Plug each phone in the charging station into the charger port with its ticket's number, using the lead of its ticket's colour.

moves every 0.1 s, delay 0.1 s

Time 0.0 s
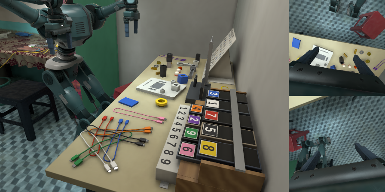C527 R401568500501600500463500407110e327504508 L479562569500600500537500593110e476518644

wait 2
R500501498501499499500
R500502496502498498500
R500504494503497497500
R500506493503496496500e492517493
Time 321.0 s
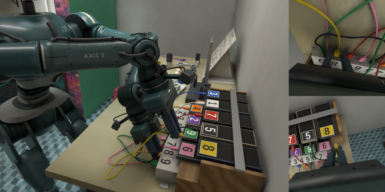C527 R519583357540590485467499405011e426532344 L509620381540591486532501595028e501551461

R502501499500499500500 L499495500
R504502498500498500500 L498489501
R506504499500496500500 L495480505
R508508501500495500500 L492474511
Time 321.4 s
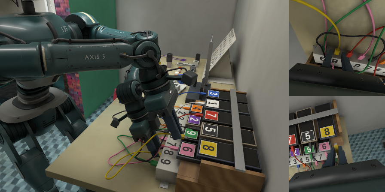C527 R520583357540590486469499405011e426532345 L509618381540590486532501595028e501550461

R510513506500496500500 L489470521
R512516510 L488469531500501500500
R511515512500502500500 L491471539e511480534
R507513512500505500500 L495474543e510481539
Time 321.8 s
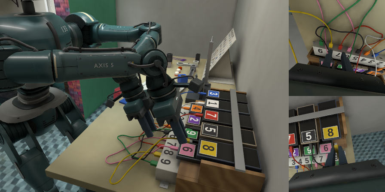C527 R525589360541591488474499404011e429536347 L504604392540590485533501594028e505543470

R505511508500505499500 L498476545e508483542
R503509504500503499500 L500478545501499501500
R502507502500502500500 L500479543
R501505500 L500481539501499500500
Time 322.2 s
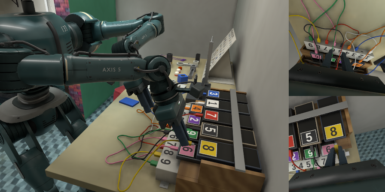C527 R527593363541590486468500405011e433538351 L503595409540590485533501594028e509535488

R501504499 L500485530501499500500
R501503499 L499491521
R501502500 L500496511
L500499504
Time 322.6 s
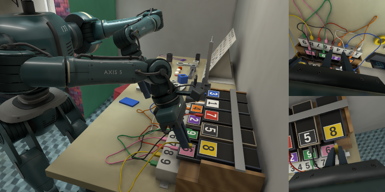C527 R527595363540590485467499406011e433539352 L503588423540590486532500595028e508533501

hold
hold
R501499498
R503498497
R504499497
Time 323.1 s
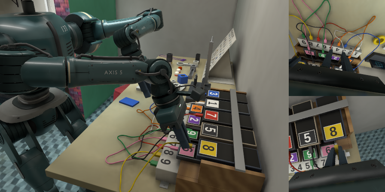C527 R528595362540590485467499406011e433539352 L503588424540591486532500595028e508533502

R505501498
R505502499
R505502498
R507501498
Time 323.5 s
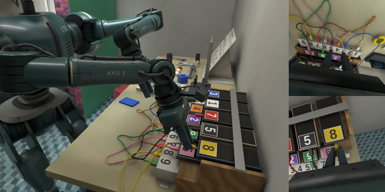C527 R529595361540590485467499406011e435540353 L503588424540591486532500595028e508533502

R508500497
R509500496
R510500496
R509500496
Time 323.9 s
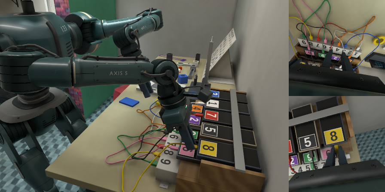C527 R531595361539591486467499406011e436541355 L503588424540591486532500595028e508533502

hold
hold
hold
R505500498
R501500499499500497513
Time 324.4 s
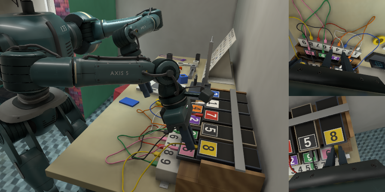C527 R531595361538591486467499406011e437541356 L502588424540590486532500595028e508533502

R500499500
R500500500500500499500
R500499500
L501500502500500500516
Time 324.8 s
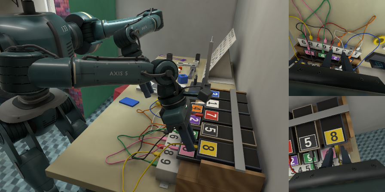C527 R531595361540590485467499405024e436541355 L503588424540591486532500595028e508533502

R499497500 L508501511500501501500
R497494501 L515503522501503502500
R493493503 L522504532501504503500e493504542
R488493505 L526505538502505504500
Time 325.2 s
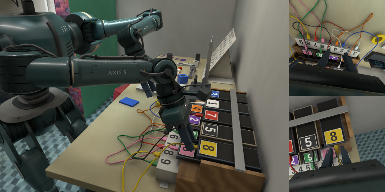C527 R530594361540590485467499406024e435540354 L506589429538591486534500594044e508534508

R480494505e486488485 L529504541502506504500
R473496505e482487481 L530505542502506504500
R468499504500501500500 L531506541502505504500
R465500503 L531506540503505504500
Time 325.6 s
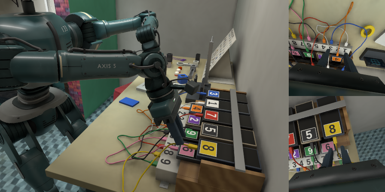C527 R522591363541590485467499406024e429535347 L519591446531594485542500591044e502538529

R463502502501501501500 L531506541503506504500
R463502502501502501500 L531505541503506504500
R463502501500503501500e477493484 L531505541503506504500
R463503500500503500500e476493485 L530506541503506503500
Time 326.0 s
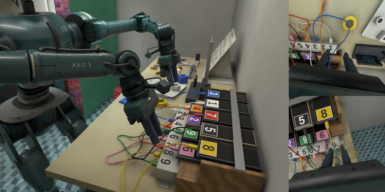C527 R506592365540590485465500406024e419533338 L532593463524596486549500587044e494541542

R463502500500503500500e476495486 L529506541503506503500
R463502500500503501500 L528505542503506504500
R464502500500504501500 L526504543503505504500
R464503500500504501500 L525504545503505503500
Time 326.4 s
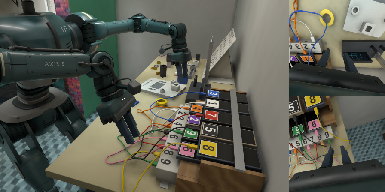C527 R490593365540590483461500408024e408531332 L545595481517598488557500582044e490543548

R463503500500505501500 L523503546503506503500
R463503501500505500500 L521502547503506503500e497498502
R464502501500505500500 L520502548504506503500e499497501
R466502500501506501500 L518501548504505503500
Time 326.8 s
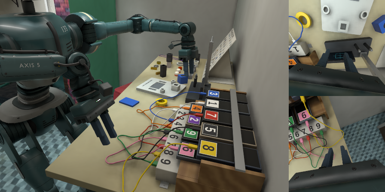C527 R474594365538590480455500411024e398531327 L556597501510599491563501577044e488544550

R471503500500505501500 L516501546503504502500
R476503501500504500500e486498497 L515501544
R483501501 L512501536
R489500500 L509500526501500500500
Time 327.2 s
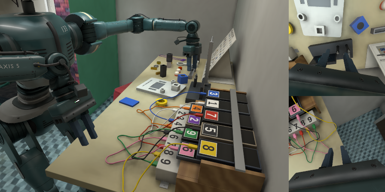C527 R461595366537590478448500415024e390531325 L563597521507600494568500573044e488544550

R495501500500500501500 L505500513
hold
L500500500500500500500
R500500500
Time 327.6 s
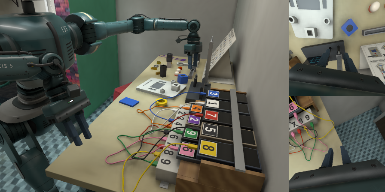C527 R458595366536591478448500415024e388531324 L566597528507600494568500573044e489544549

hold
B499502500
B498505501
B497508503
B496512504
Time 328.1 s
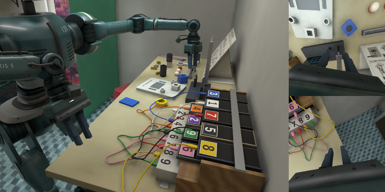C527 R458595367536591478448500415024e388531325 L566597529506600494568500573044e489544551

B495515505
B494518506
B492521507
B491524508
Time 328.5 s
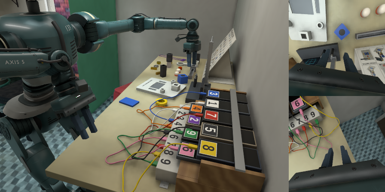C527 R460595373536591478449500414024e392531332 L566597537506600494567500574044e489544558

B490526509
B490528510
B489531510
B488533510
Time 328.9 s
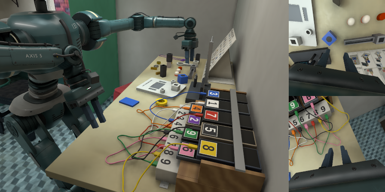C527 R465595388537591480451500413024e397531344 L566597555507600494565500576044e488544573

B488534511
B487536512
B487537513
B486537513
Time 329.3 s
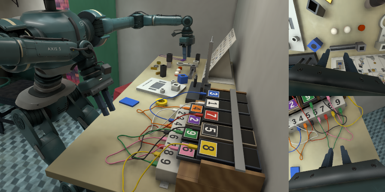C527 R470595406537591481454500411024e404531360 L566597577507600495562500578044e487544592

B486538513
B486539512
B486539512
B486538513
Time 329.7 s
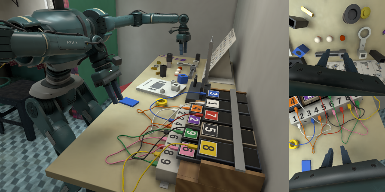C527 R475595424538591482457500410024e412531378 L564597598507600495559500580044e485544613

B486537513
B487537512
B487536512
B487534512
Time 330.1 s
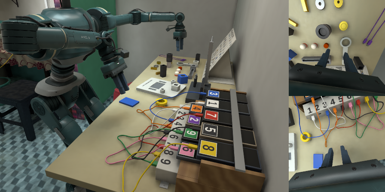C527 R480595447539591484461500408024e418531396 L562597624507600495556500583044e482544633

B488532511
B489530510
B490528509
B491526508
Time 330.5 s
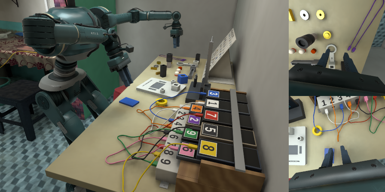C527 R483595465539591485464500407024e423531412 L559597645507600495553500585044e479544651

B492523508
B493520507
B494517506
B495514504
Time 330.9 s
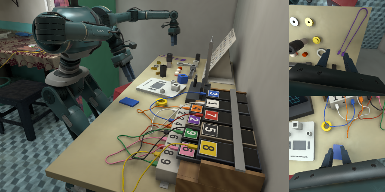C527 R485595478540591486467500406024e426531423 L556597660508600495551500586044e477544664

B496511503
B497507502
B499504502
hold
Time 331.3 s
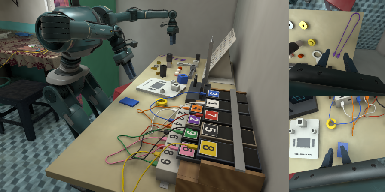C527 R486595485540591486468500405024e427531429 L555597667508600496550500587044e475544670

hold
hold
hold
hold
L504508501500501500500
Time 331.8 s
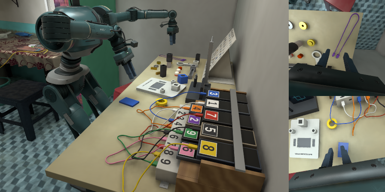C527 R486595485540591486468500405024e428531429 L555597667508600496550500587044e475544671

L509517502500502500500
L511527503500503500500
L511533503500504500500
L508534502500504500500
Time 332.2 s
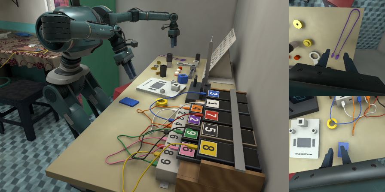C527 R486595485540591486468500405024e428531429 L558602668507600495552500586044e479545668

L505532501501504500500
L503524501
L501517500
L500509500
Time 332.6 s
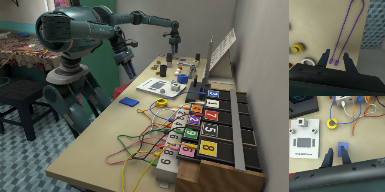C527 R486595485540591486468500405024e428531429 L561618668507600495557500582044e483549665

hold
hold
hold
hold
L502506504500503500500
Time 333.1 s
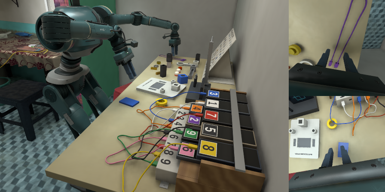C527 R486595485540591486468500405024e428531429 L561620668507600495557500582044e483550665

L504512507500506500500
L504515505500505500500
L502515502500503500500
L500512500
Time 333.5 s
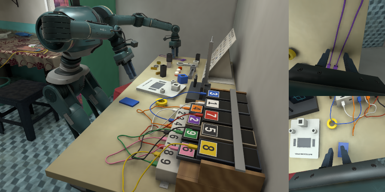C527 R486595485540591486468500405024e428531429 L562625670507600495562500579044e486552662

L500507500
L500503500
hold
hold
L500501500500500500460
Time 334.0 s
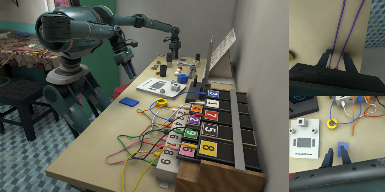C527 R486595485540591486468500405024e428531429 L562628670507600495562500578044e487554661

L500501500500500500460
L500501501500500500460
L500501501
hold
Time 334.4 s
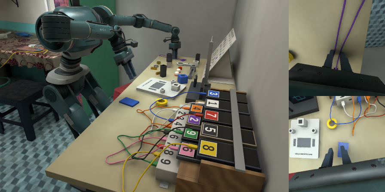C527 R486595485540591487468500405024e428531429 L562628670506600494562500578017e487554661

hold
hold
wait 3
R500498499 L500495500
R500497499 L500487499
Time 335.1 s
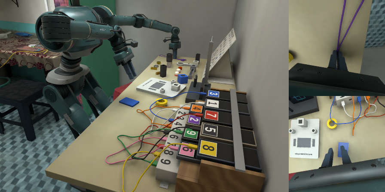C527 R486595485540591487468500405024e428531429 L562628670507600494562500578005e487554661

R500496498 L500475494
R501496498 L500465489e492483508
R501495497 L499458482
R501495497500501500500 L497455475
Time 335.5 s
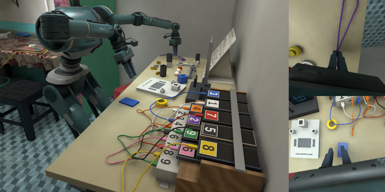C527 R486594484540591487468500405024e427531429 L562618668507600495562500578005e484549664

R500495496 L495456470
R501495496500501500500 L493457466499501500500
R501495496500501500500 L490460465
R501495496500501500500 L488462464
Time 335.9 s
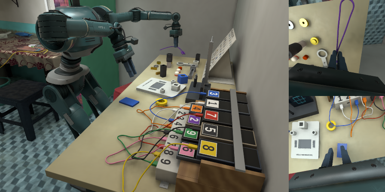C527 R486592483540591486467500406024e425530428 L560601658507600495562500578005e481544667

R501496495 L485463463
R501496494500501500500 L482464464499501500500
R501497493 L479467463499502500500e496492502
R501498492 L475472461e497490501
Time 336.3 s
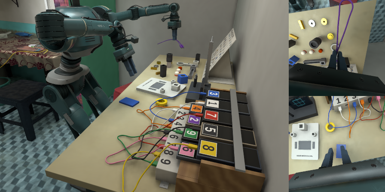C527 R487590481539591486466500406024e424530428 L554584642507600495563499578005e479541668

R500499492 L473481458500501501500
R500498492 L473489455500502501500
R500497491500501500500 L473497453
R499497491 L474502452499502501500
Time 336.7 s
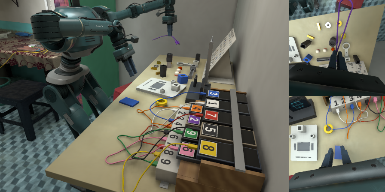C527 R487589477539591486465500406024e420530426 L542573622507600495565499576005e479538668

R498496491 L476504451
R499496491 L477505451499502500500
R499496491 L476507451499502500500e515492485
R499497492499499500500 L476508450499502500500
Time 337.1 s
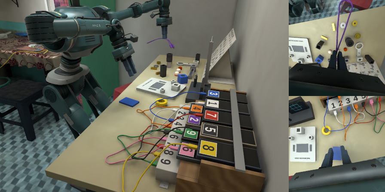C527 R487587473539591485464500407024e417531425 L530574601507600495567499574005e483537664

R499498493 L477508450499503500500
R499499493500499500500 L477509450
R499499494 L478509450499502501500
R499500495 L478508451500503501500e522491466
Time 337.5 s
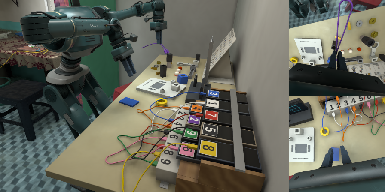C527 R486586470539591485466500406024e413531424 L520578580507600494569500572005e492534654

R500501495 L477509451500503500500e521490462
R500501495500499500500 L478508451499503500500e519492460
R499501496 L478509452499503500500
R499502497 L478509452499503500500
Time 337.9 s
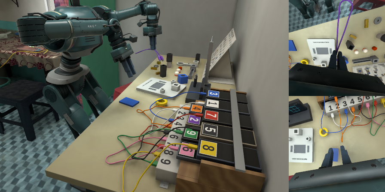C527 R486586468540591486466500406024e411532423 L511581561506600494572499570005e501530637

R500502497 L478509451499504500500
R500502497500499500500 L478509450500504500500
R499502498 L478509450500503500500e506498447
R499502498 L477509451499503500500e502499449
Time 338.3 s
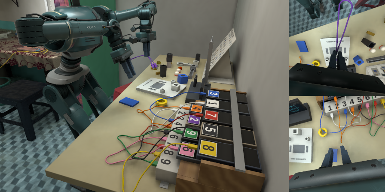C527 R486587467540591486467500406024e410533423 L502585540506600494575500566005e507529616

R500501498 L478509452499504500500e498500450
R500501499 L479509453499504500500
R500501499 L479509453500504500500
L480508456500503500500
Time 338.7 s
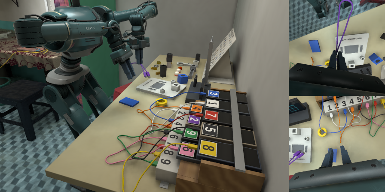C527 R486588466540591486467500405024e409533423 L491590516505600493579500562005e507529593

L487505472499502500500
hold
hold
L500500501
